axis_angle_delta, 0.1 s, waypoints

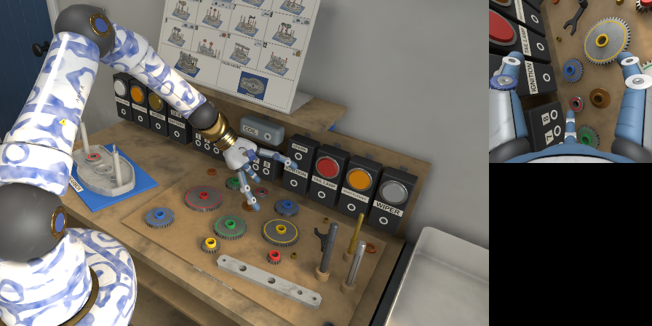R 606 -112 101, 28 -66 -70, -43 57 -70, 142, tips 0 -82 147, 71 41 146, -71 41 146. Base. Camera -122 -467 685, 72 43 -55, 54 -84 7

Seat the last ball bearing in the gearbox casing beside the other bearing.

position: 0.4 -0.7 -1.4; rotation: 0.93 -0.34 -0.14 0.9; thumb: 0.0 0.0 0.0; index: 0.0 0.0 0.0; middle: 0.0 0.0 0.0
base: 0.0 0.0 0.0
